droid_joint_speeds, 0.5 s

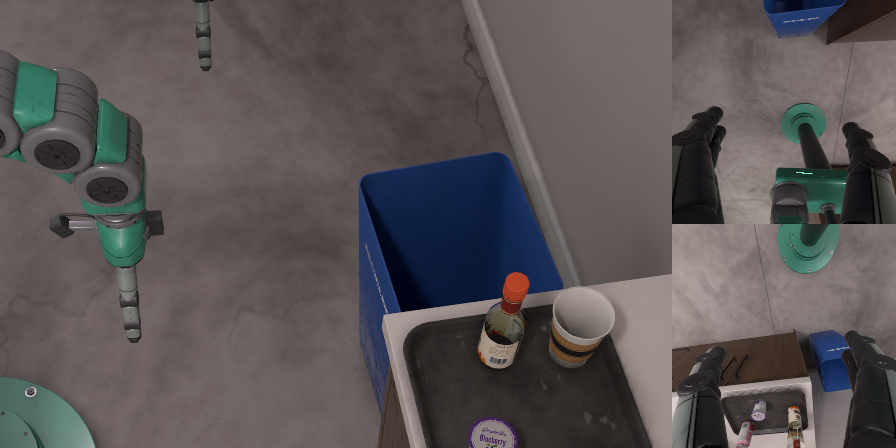R joints 0 2 2 19 -4 33 -91, 478 -236 1178, 0 0 -100, 0 100 0, 126, tips 0 -75 146, 12 74 147, -12 74 147. L joints 2 6 2 17 -5 31 86, 572 265 1123, 0 0 -100, 0 -100 0, 126, tips 0 75 145, 12 -74 147, -12 -74 147. Camera 626 -1018 2362, 8 58 -81, 100 -9 3

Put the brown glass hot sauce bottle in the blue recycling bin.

[-0.01, 0.02, 0.00, -0.01, 0.00, -0.05, 0.01, 0.15, 0.000, 0.024, 0.000, 0.000, -0.025, 0.000, 0.000, -0.025, 0.000, 0.00, 0.00, 0.00, 0.00, 0.00, 0.00, 0.00, 0.00, 0.000, 0.000, 0.000, 0.000, 0.000, 0.000, 0.000, 0.000, 0.000]
